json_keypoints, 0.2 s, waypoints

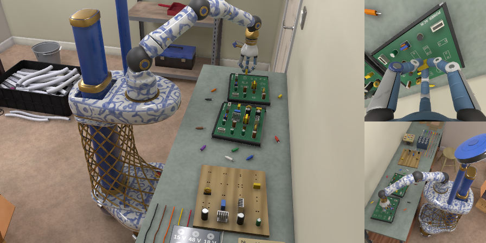R 514 382 106, -1 -1 -100, 84 55 -2, 10, tips 0 -13 146, 11 6 146, -12 6 146. Base. Camera 517 -1204 940, -17 78 -61, 98 22 0
{"arm": {"points": [515.8, 383.7, 226.0, 501.8, 373.8, 106.2, 527.0, 390.2, 105.7], "thumb": [0.0, -13.4, 146.0], "index": [10.8, 6.1, 145.8], "middle": [-11.6, 6.4, 145.8]}, "base": [0.0, 0.0, 0.000]}

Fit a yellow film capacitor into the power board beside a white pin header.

{"arm": {"points": [513.3, 429.3, 215.1, 504.0, 423.0, 95.2, 520.8, 434.0, 95.0], "thumb": [0.0, -8.1, 143.7], "index": [3.8, 1.9, 142.1], "middle": [-3.5, 1.4, 141.4]}}
